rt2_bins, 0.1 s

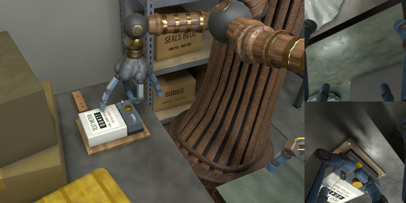R 557 -95 69, 13 4 -99, 30 95 8, 4, tips 0 -12 162, 116 0 177, 0 11 162, -115 0 177. L 645 574 265, 0 0 -100, 0 -100 0, 195, tips 0 110 179, 110 0 179, 0 -110 179, -110 0 179. Camera 1132 573 793, -55 -54 -64, -71 71 1

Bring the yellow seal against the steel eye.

0 131 127 128 132 127 129 255 128 128 128 128 128 128 128 128 128 128 128 128 128 128 128 128 128 128 0 128 128 128 128 128 128 128 128 128 128 128 128
